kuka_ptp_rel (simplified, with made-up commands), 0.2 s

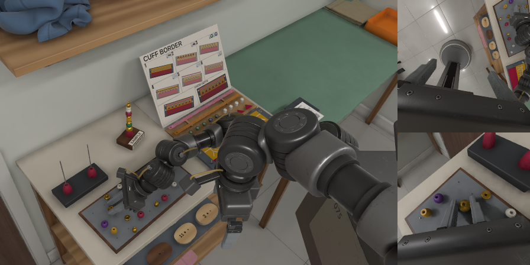R joints 34 46 -42 97 -39 -43 -99, 639 -331 27, 70 10 -71, 14 -99 0, 26. L joints 156 -8 -116 95 -41 61 -154, 383 -56 446, 0 0 -100, 0 -100 0, 110. Torso joints 754. Base. Camera 536 291 1060, -15 -67 -73, -99 9 12

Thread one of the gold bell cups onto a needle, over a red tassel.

R: PTP_REL {A1 -0.12, A2 0.10, A3 0.02, A4 0.16, A5 0.07, A6 0.01, A7 0.06}
R: GRIP(19.8)
